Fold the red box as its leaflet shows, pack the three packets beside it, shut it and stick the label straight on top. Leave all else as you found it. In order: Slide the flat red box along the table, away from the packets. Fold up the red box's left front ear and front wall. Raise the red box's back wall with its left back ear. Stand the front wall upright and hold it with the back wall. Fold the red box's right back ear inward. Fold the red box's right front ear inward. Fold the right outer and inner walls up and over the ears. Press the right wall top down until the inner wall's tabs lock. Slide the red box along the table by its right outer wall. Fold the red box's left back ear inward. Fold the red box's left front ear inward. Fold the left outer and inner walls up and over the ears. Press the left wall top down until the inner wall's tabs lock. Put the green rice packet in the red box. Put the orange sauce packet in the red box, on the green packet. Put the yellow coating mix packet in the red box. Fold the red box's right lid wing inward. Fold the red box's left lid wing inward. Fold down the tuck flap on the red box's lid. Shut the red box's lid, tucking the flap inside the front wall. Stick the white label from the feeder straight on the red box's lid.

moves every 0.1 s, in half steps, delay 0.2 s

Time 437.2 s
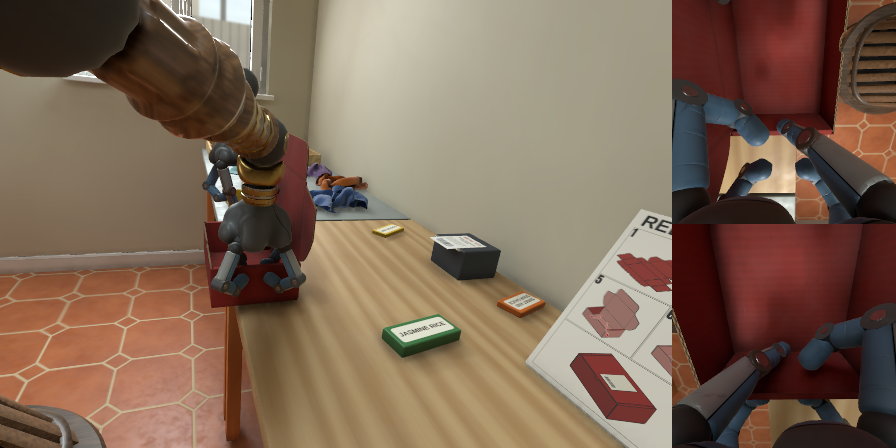C519 R474589411496600507591506458016t500498680i534500632m500534632r465501632e459487307 L451568461507598481457486411015t500500679i534500632m500466632r466500633e369484541

R551500518e510496537 L499500497498500499500
R549500517r501498500e508498537
R536500513t500505498
R515500505t500505497
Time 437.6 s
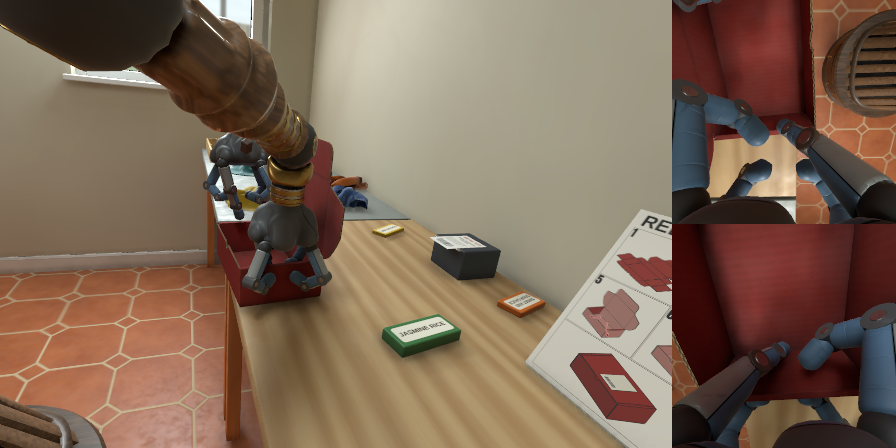C519 R484589415496600507591506459016t500498680i534500632m500534632r465501632e462485315 L451568461507598480457485411015t500500679i534500632m500466632r466500632e368484542

R502496501516502503500r502498500
R495490502545502516500t500503498r502497500
R497488501549500517500t500504498
R501492498527500507500r500499500
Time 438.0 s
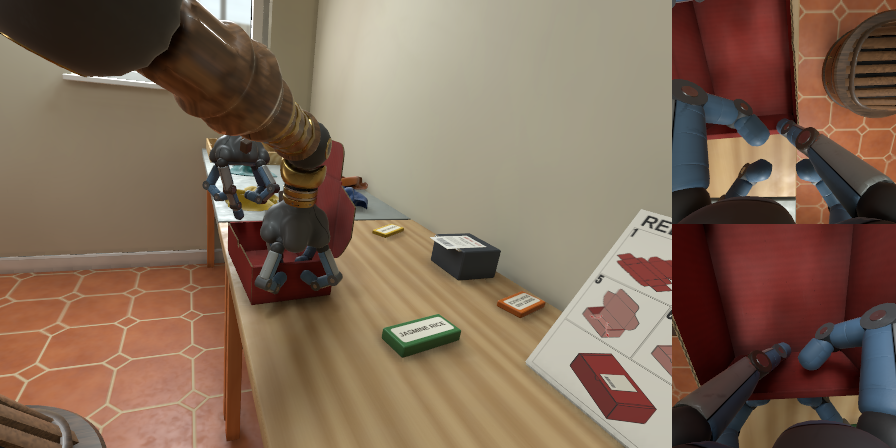C519 R486588417491597522590518460013t500501678i534500632m500534632r466500632e458490307 L451568461507598480457485411015t500500679i534500632m500466632r466500632e368484542

Rt500499500r499501500
Rt500497501
hold
Rt500498501
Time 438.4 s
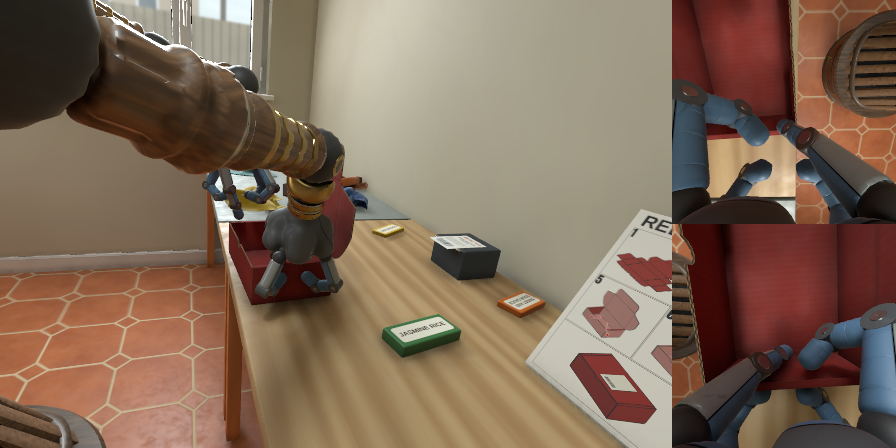C519 R486587418487594533589525463013t500501678i534500632m500534632r466499632e454494302 L451568461507598480457485411015t500500679i534500632m500466632r466500632e368484541

hold
hold
L496498499
hold
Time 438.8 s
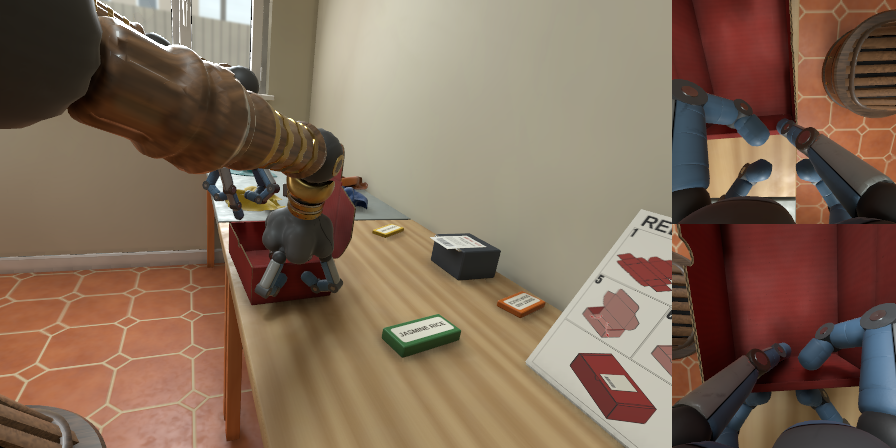C519 R486587418487594533589525463015t500500678i534500632m500534632r466500632e454494302 L451568460507598480457485411015t500500679i534500632m500466632r466500632e368484542

L498498499
hold
R498494499502500501500 L498498499501504498500
R497474501511494504500e499496491 L492490504503522497500
R497452501517488506500 L486482510505542493500
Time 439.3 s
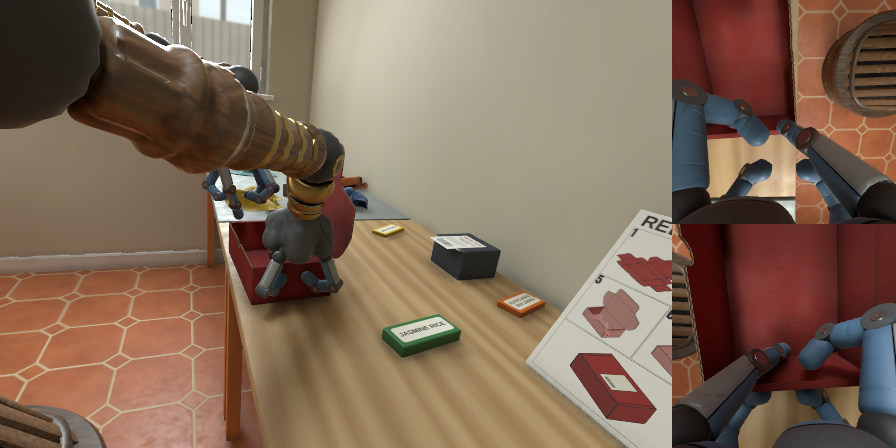C519 R486587418487593533589525463015t500500678i534500632m500534632r466500632e454494302 L451568460507598480457485411015t500500679i534500632m500466632r466500632e368484542

R498438499513492505500 L483482513505554493500e504464512
R496436501 L481486512506558494500e507464511
R498446499500498500500 L481486512507558492500e506466508
R497460497 L483486513507558492500e504468508
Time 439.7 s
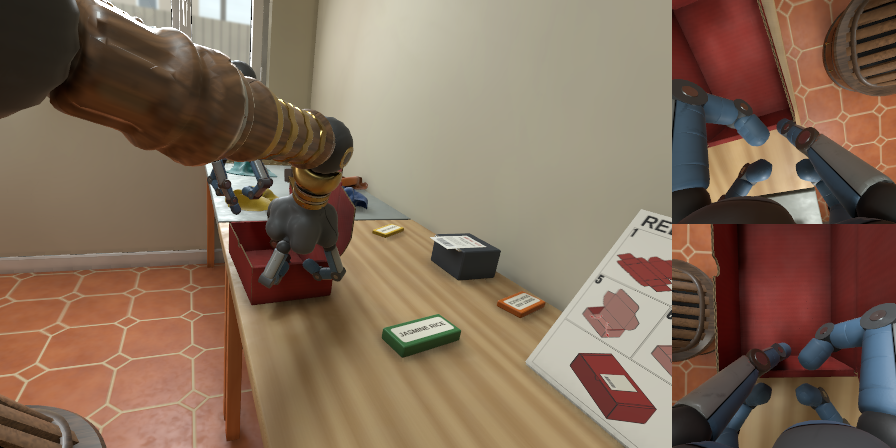C519 R486575418482590541590531470015t500500678i534500632m500534632r466500632e454491297 L448565463505598482425492434015t500500679i534500632m500466632r466500632e368477544

R496472488500498500500 L482486515507558492500e504468508
R497478478498496499500 L481486512506558494500e501470509
R497486467496494499500 L481486510505558493500e502470507
R495492454495492496500 L483488511505554493500
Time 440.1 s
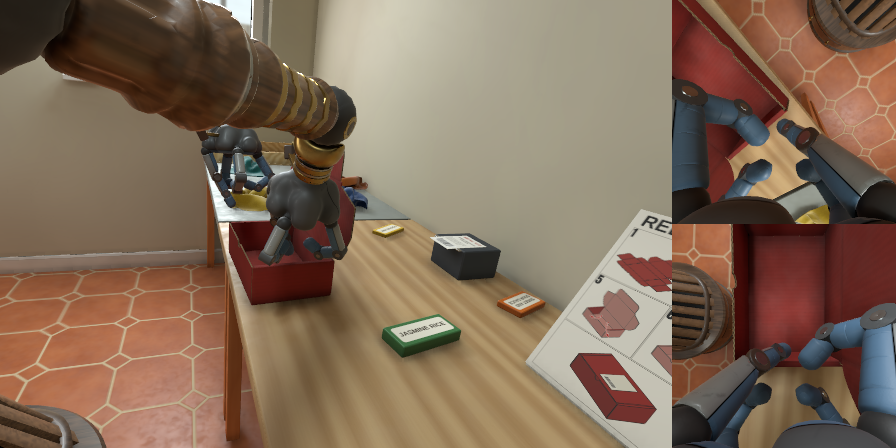C519 R485569416482590540591531471015t500500678i534500632m500534632r466500632e455487294 L444562466504599485405499468015t500500679i534500632m500466632r466500632e367469547

R493494430493486495500 L489492507504534495500
R492490408492482493500e484472448
R491490393490480492500e481464440
R492490385488480492500e477464439
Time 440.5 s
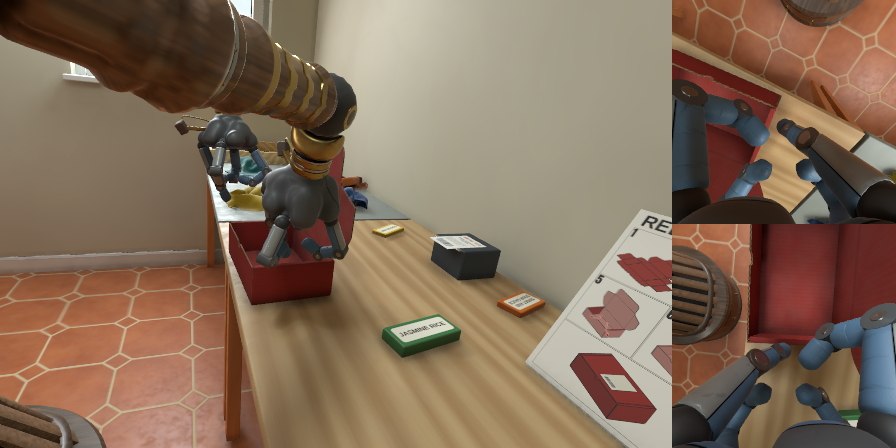C519 R485567404482592534594526478015t500500678i534500632m500534632r466500632e452483284 L442560468504599486400504500015t500500679i534500632m500466632r466500632e367465548

R491490382487478493500e473464438
R491490382487478493500e471460439
R491490382488478492500e468460442
R491488382488478492500e465458443
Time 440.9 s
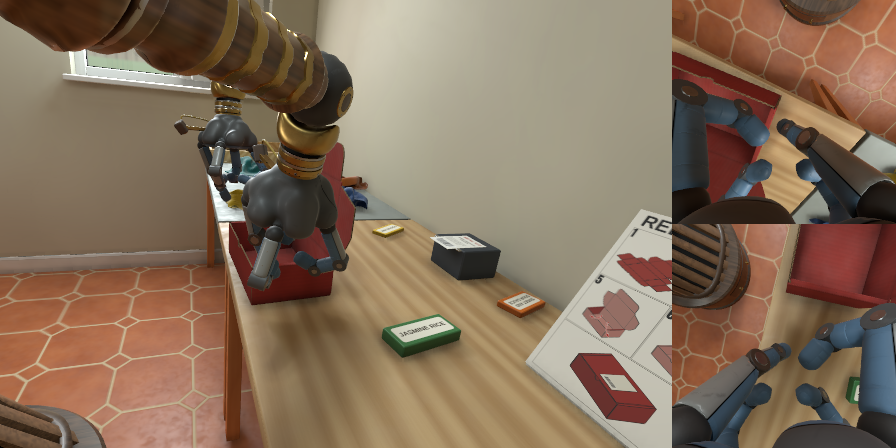C519 R483565375484596523598518493015t500500678i534500632m500534632r466500632e444475269 L442560468504599487400504499015t500500679i534500632m500466632r466500632e367465548

R491490382487478493500
R491490382487478493500
R490490384488478492500e458460451
R490490384486478491500e457454453
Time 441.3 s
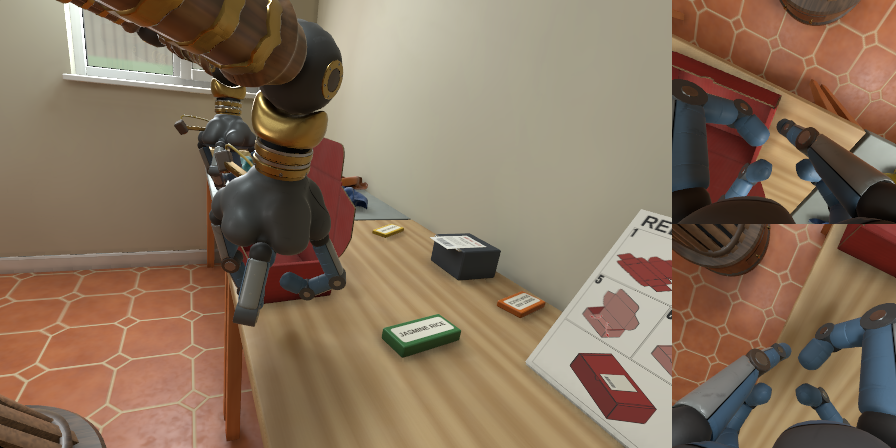C519 R481563348488598513599511509015t500500678i534500632m500534632r466500632e434466255 L442560468504599487400503499015t500500679i534500632m500466632r466500632e367465548

R490488384486478491500e456454457
R489490392487480493500e455464461
R494492434492488497500e474478478
R497496480
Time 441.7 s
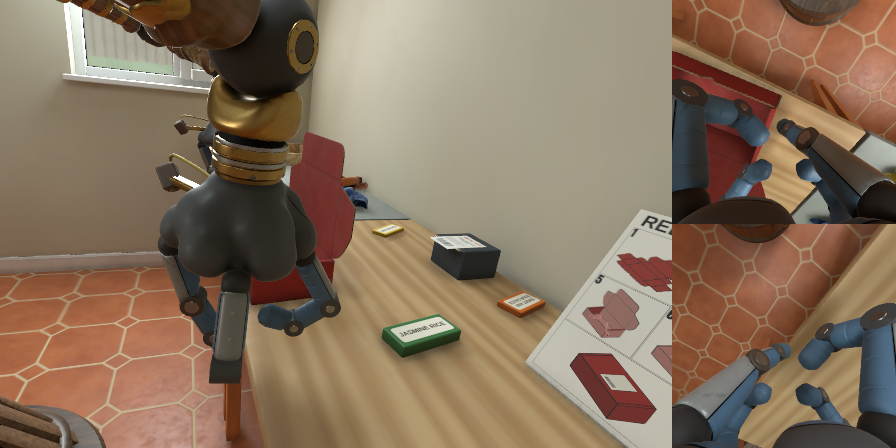C519 R480561325493600504597506523015t500500678i534500632m500534632r466500632e422456243 L442560468504599487400503499015t500500679i534500632m500466632r466500632e367465548

hold
hold
hold
L496498501
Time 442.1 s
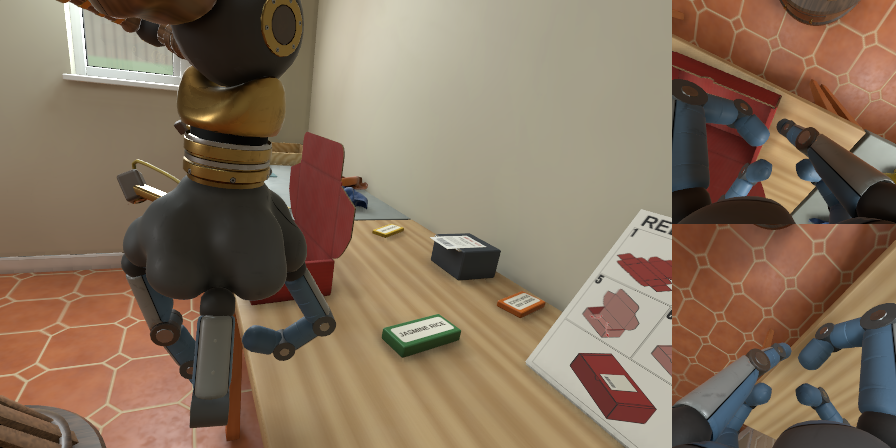C519 R480560319493600501596506526015t500500678i534500632m500534632r466500632e421455243 L442560468504599487400503499015t500500679i534500632m500466632r466500632e367465548

R495496502 L495498502
L495498502
R497498503
hold
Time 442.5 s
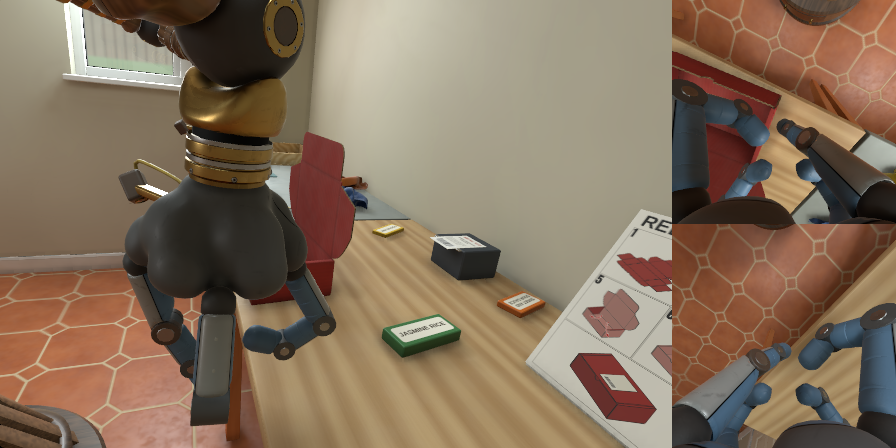C519 R479560319493600501596506526015t500500678i534500632m500534632r466500632e421455242 L442560468504599487400504499015t500500679i534500632m500466632r466500632e367465548

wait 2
Rt500495503i501500505m500501505r499500504
Rt500468511i511500525m500512526r489500525
Rt500429511i540500544m500540545r460500544
Rt500413502i560500541m500560541r440500541
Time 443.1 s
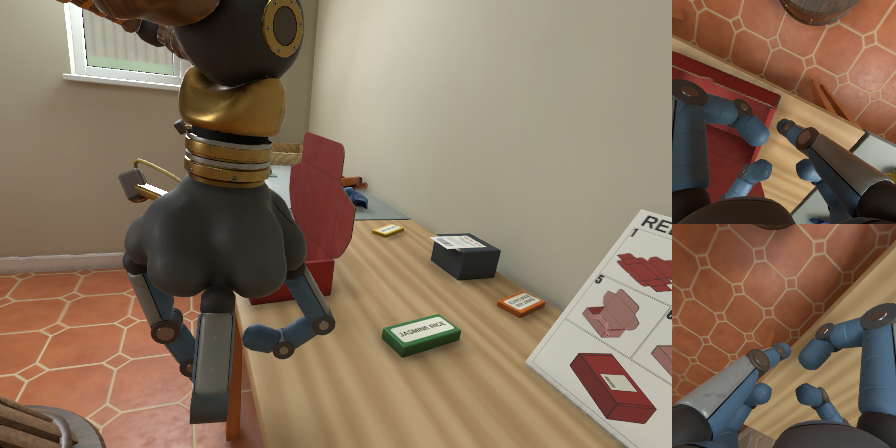C519 R479560320493600501596506526018t500497680i535500635m500535634r465500634e421455243 L442560468504599487400503499015t500500679i534500632m500466632r466500632e367465548

Rt500421490i559500523m500559523r441501523
hold
hold
Ri510500498m500509498r490500498
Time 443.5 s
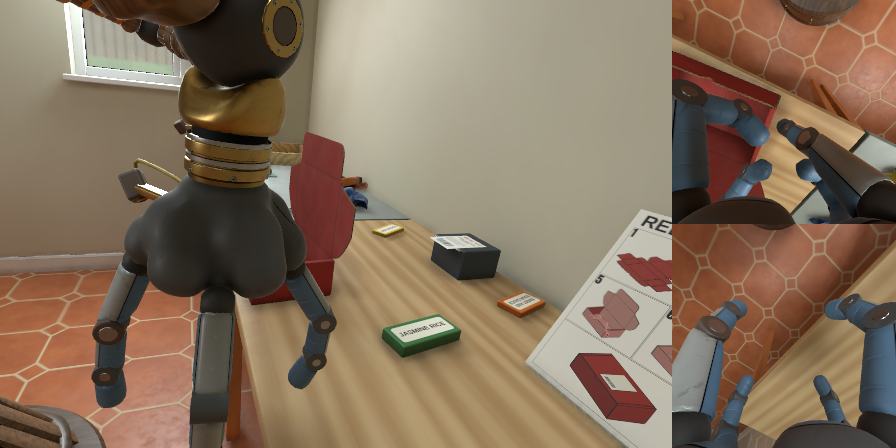C519 R479560320493600501596506526174t500402684i596500680m500596681r404500680e421455243 L442560468504599487400503499015t500500679i534500632m500466632r466500632e367465548

Ri507500499r493500499
hold
hold
B500499501
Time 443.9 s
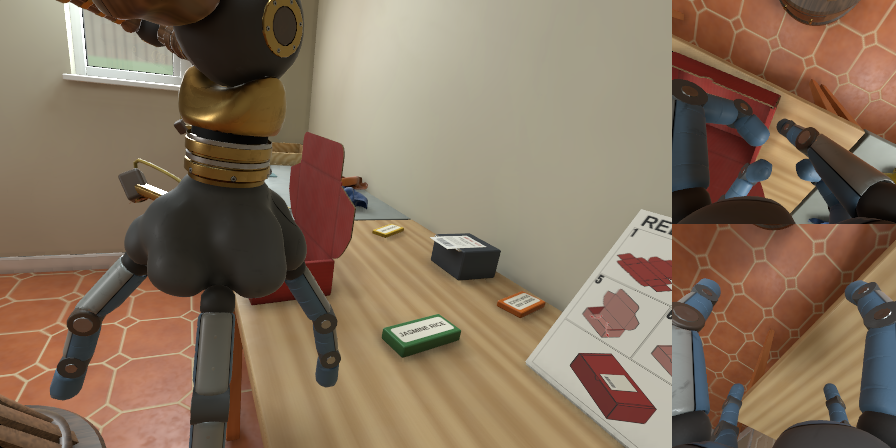C519 R479560320493600501596506526195t500390679i609500679m500608679r391500679e421455243 L442560468504599487400503499015t500500679i534500632m500466632r466500632e367465548

B499495505
B498489513
R498498499 B497482521
B496475528
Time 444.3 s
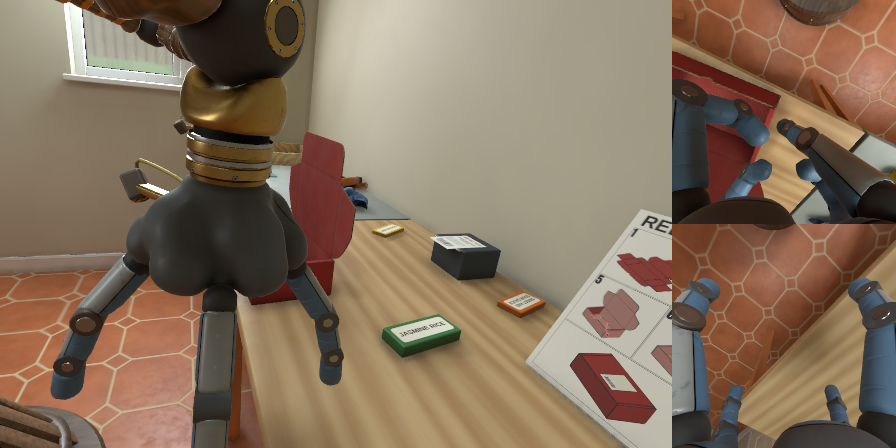C519 R480560320493600501596506527195t500390679i610500679m500609679r390500679e424455242 L441560468504599487400503498015t500500679i534500632m500466632r466500632e364465547

B495468534
B495463540
B494458547
B494453552
